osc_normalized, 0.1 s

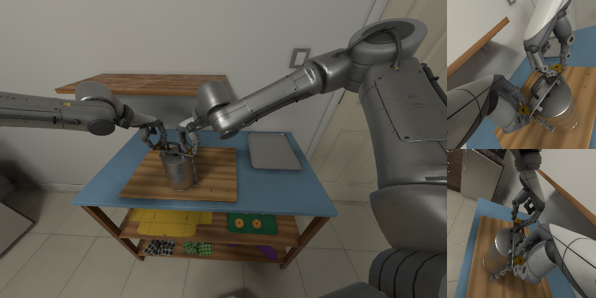R 587 -6 208, -1 1 -100, 77 63 0, 17, tips 16 33 134, 26 66 135, 7 67 135, -11 46 60. L 651 117 206, 1 0 -100, -67 74 -1, 15, tips 16 -35 134, 27 -68 136, 7 -65 135, -11 -47 60. Base. Head -14 38. Camera 140 -20 551, 76 -19 -62, -24 -97 0

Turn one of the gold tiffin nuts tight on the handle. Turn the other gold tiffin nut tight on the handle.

[0.000, 0.000, 0.000, 0.000, 0.000, 0.000, 0.95, -0.006, -0.010, 0.000, 0.004, 0.008, -0.003, -0.004, 0.008, 0.000, 0.000, 0.000, 0.000, 0.000, 0.000, 0.000, 0.000, 0.000, 0.000, 0.99, -0.012, 0.169, 0.074, 0.022, -0.108, 0.039, 0.002, -0.069, 0.026, 0.000, 0.000, 0.000, 0.000, 0.000, 0.000, 0.000, 0.000]
